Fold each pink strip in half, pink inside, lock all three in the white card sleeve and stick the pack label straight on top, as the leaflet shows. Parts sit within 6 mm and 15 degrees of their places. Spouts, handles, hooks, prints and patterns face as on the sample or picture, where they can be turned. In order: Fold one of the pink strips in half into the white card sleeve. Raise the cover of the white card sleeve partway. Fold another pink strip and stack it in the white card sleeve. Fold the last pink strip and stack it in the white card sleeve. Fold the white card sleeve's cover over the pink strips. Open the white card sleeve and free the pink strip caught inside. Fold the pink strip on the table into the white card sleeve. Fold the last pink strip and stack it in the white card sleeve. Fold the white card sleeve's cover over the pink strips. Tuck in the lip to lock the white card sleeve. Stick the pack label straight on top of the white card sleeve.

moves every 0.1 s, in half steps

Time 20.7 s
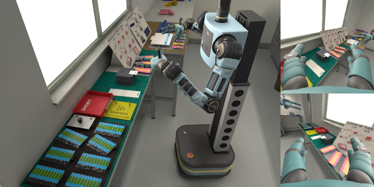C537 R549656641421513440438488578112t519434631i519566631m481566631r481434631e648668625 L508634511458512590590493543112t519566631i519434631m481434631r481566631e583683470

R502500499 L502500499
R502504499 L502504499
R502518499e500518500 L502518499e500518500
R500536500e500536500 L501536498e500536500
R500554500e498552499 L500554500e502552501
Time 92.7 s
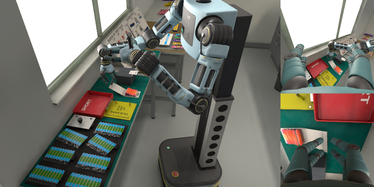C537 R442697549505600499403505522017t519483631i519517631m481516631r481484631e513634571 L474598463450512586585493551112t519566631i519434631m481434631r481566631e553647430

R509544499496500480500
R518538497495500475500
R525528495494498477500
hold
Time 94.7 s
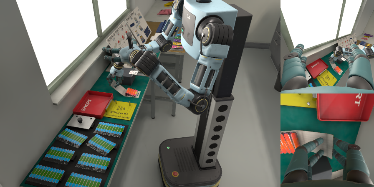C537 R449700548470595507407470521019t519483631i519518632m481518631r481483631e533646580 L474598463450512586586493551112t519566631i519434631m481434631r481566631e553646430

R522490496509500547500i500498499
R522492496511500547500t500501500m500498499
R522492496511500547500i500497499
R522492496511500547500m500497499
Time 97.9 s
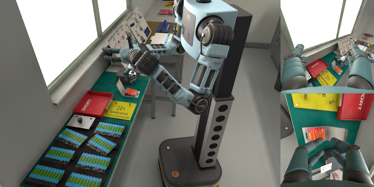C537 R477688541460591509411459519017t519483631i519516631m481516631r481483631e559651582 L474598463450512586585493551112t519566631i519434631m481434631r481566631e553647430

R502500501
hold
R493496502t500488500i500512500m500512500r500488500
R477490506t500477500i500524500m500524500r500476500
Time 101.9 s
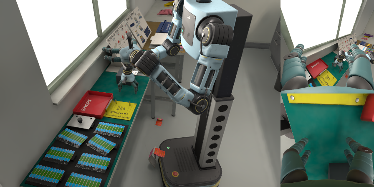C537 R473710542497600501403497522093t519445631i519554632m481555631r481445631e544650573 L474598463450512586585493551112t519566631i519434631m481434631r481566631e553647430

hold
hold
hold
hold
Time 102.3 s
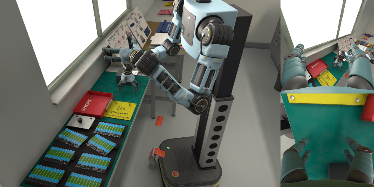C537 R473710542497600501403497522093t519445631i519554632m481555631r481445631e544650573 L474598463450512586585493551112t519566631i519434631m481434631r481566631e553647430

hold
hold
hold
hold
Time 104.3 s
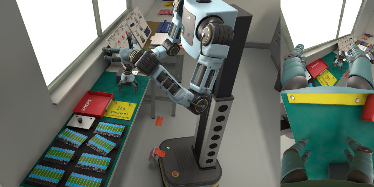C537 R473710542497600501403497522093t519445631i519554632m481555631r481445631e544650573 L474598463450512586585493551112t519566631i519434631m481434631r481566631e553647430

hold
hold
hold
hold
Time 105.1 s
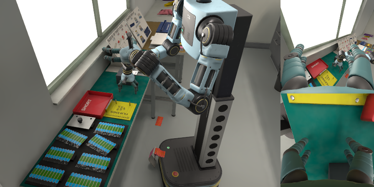C537 R473710542497600501403497522093t519445631i519554632m481555631r481445631e544650573 L474598463450512586585493551112t519566631i519434631m481434631r481566631e553647430

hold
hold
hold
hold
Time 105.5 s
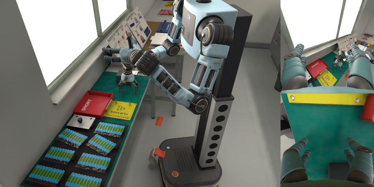C537 R473710542497600501403497522093t519445631i519554632m481555631r481445631e544650573 L474598463450512586585493551112t519566631i519434631m481434631r481566631e553647430

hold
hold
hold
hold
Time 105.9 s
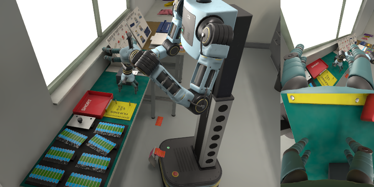C537 R473710542497600501403497522093t519445631i519554632m481555631r481445631e544650573 L474598463450512586585493551112t519566631i519434631m481434631r481566631e553647430

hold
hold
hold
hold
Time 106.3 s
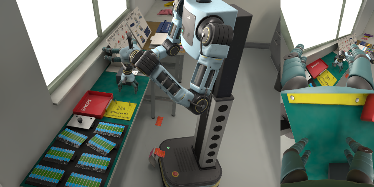C537 R473710542497600501403497522093t519445631i519554632m481555631r481445631e544650573 L474598463450512586585493551112t519566631i519434631m481434631r481566631e553647430

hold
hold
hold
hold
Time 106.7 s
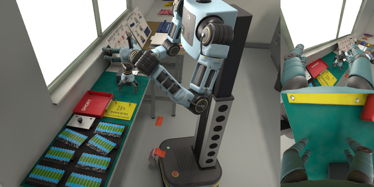C537 R473710542497600501403497522093t519445631i519554632m481555631r481445631e544650573 L474598463450512586585493551112t519566631i519434631m481434631r481566631e553647430

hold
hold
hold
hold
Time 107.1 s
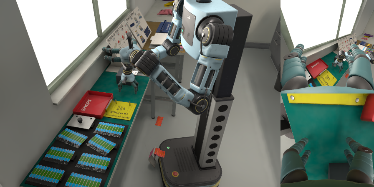C537 R473710542497600501403497522093t519445631i519554632m481555631r481445631e544650573 L474598463450512586585493551112t519566631i519434631m481434631r481566631e553647430

R502480501493500502500
R504460501484498504500
R508436502474498504500
R518424501465496506500
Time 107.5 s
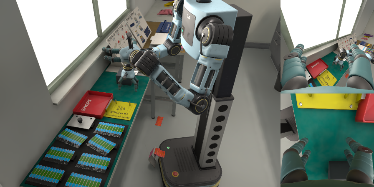C537 R473703542495599491402497522093t519445631i519554632m481555631r481445631e547651575 L474598463450512586586493551112t519566631i519434631m481434631r481566631e553647430

R543430496458496506500
R572450491454496507500
R599472484452496506500
R615486481452496506500
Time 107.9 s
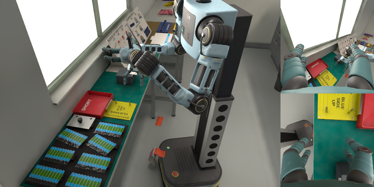C537 R483695540492595469402498520093t519445631i519554632m481555631r481445631e560651579 L474598463450512586586493551112t519566631i519434631m481434631r481566631e553647430

R623492479452496506500
R623496479452496506500
R620498478452496506500
R613500480456496506500
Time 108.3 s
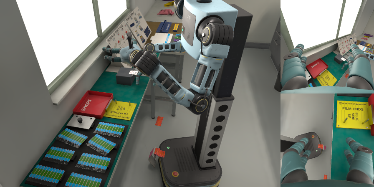C537 R505694535489580441402499518093t519445631i519554632m481555631r481445631e583646582 L474598463450512586586493551112t519566631i519434631m481434631r481566631e553646430

R591500484465498504500
R564498488474498503500
R537498495
hold
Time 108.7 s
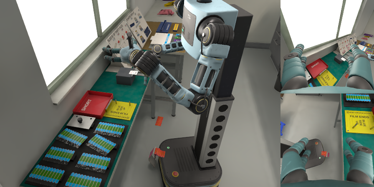C537 R515693533488572431401500517093t519445631i519554632m481555631r481445631e595640583 L474598463450512586586493551112t519566631i519434631m481434631r481566631e553646430

hold
hold
hold
hold
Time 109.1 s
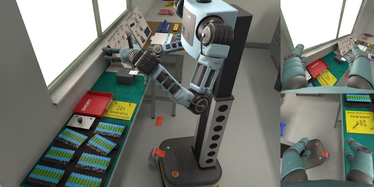C537 R515693533488571431401500517093t519445631i519554632m481555631r481445631e596639583 L474598463450512586585493551112t519566631i519434631m481434631r481566631e553646430

hold
hold
hold
hold
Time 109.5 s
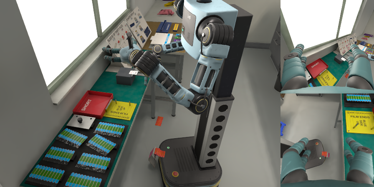C537 R515693533488571431401500517093t519445631i519554632m481555631r481445631e596639583 L474598463450512586585493551112t519566631i519434631m481434631r481566631e553646430

hold
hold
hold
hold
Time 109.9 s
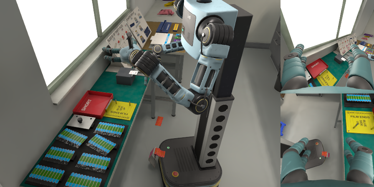C537 R515693533488571431401500517093t519445631i519554632m481555631r481445631e596639583 L474598463450512586585493551112t519566631i519434631m481434631r481566631e553646430

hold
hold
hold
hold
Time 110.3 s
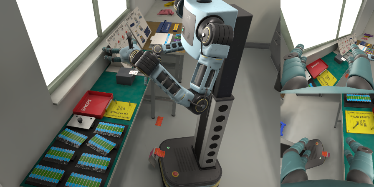C537 R515693533488571431401500517093t519445631i519554632m481555631r481445631e596639583 L474598463450512586585493551112t519566631i519434631m481434631r481566631e553646430

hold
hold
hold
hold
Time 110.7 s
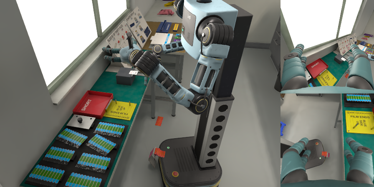C537 R515693533488571431401500517093t519445631i519554632m481555631r481445631e596639583 L474598463450512586585493551112t519566631i519434631m481434631r481566631e553646430

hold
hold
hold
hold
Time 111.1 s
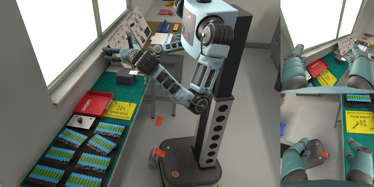C537 R515693533488571431401500517093t519445631i519554632m481555631r481445631e596639583 L474598463450512586585493551112t519566631i519434631m481434631r481566631e553646430

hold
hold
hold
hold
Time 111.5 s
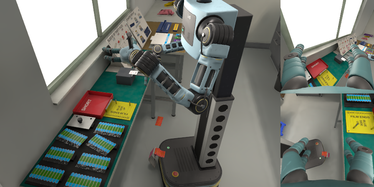C537 R515693533488571431401500517093t519445631i519554632m481555631r481445631e596639583 L474598463450512586585493551112t519566631i519434631m481434631r481566631e553646430

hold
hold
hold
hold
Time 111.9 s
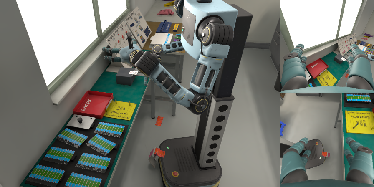C537 R515693533488571431401500517093t519445631i519554632m481555631r481445631e596639583 L474598463450512586585493551112t519566631i519434631m481434631r481566631e553646430

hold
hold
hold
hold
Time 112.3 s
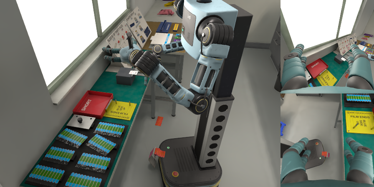C537 R515693533488571431401500517093t519445631i519554632m481555631r481445631e596639583 L474598463450512586585493551112t519566631i519434631m481434631r481566631e553646430

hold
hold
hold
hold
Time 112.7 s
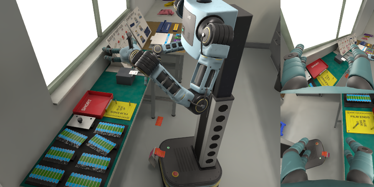C537 R515693533488571431401500517093t519445631i519554632m481555631r481445631e596639583 L474598463450512586585493551112t519566631i519434631m481434631r481566631e553646430

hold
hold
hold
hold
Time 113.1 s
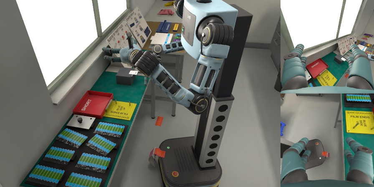C537 R515693533488571431401500517093t519445631i519554632m481555631r481445631e596639583 L474598463450512586585493551112t519566631i519434631m481434631r481566631e553646430

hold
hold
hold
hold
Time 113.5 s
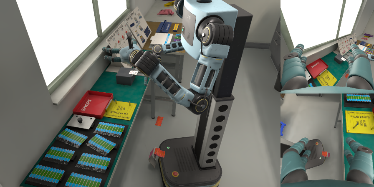C537 R515693533488571431401500517093t519445631i519554632m481555631r481445631e596639583 L474598463450512586585493551112t519566631i519434631m481434631r481566631e553646430

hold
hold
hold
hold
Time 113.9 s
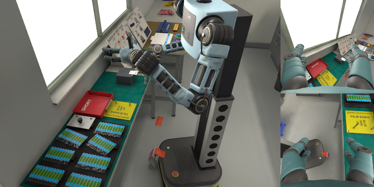C537 R515693533488571431401500517093t519445631i519554632m481555631r481445631e596639583 L474598463450512586585493551112t519566631i519434631m481434631r481566631e553646430

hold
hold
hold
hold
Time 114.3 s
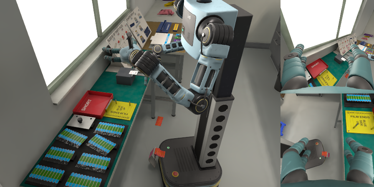C537 R515693533488571431401500517093t519445631i519554632m481555631r481445631e596639583 L474598463450512586585493551112t519566631i519434631m481434631r481566631e553646430

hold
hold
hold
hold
